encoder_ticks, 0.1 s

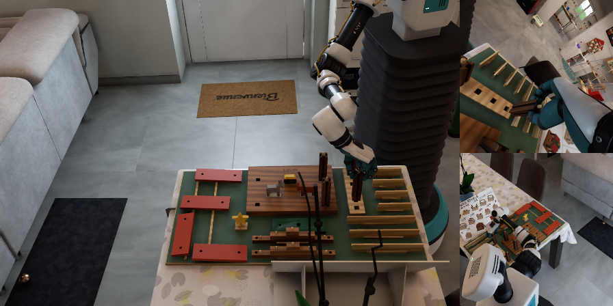R joints 25 41 79 73 -90 -80, 487 -414 183, 17 -5 -98, 27 96 0, 20, tips 15 28 124, 24 64 125, 6 64 125, -10 42 56, -22 41 51. Torso joints 440. Base. Camera 1486 -908 1254, -75 8 -66, 18 98 -9
2331,2512,2951,2880,1020,1139,20,15,28,124,24,64,125,6,64,125,-10,42,56,-22,41,51,440,0,0,2048

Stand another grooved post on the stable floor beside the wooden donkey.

2355,2548,2922,2884,1049,1194,5,16,44,119,23,57,123,6,56,122,-10,42,56,-22,42,51,440,0,0,2048
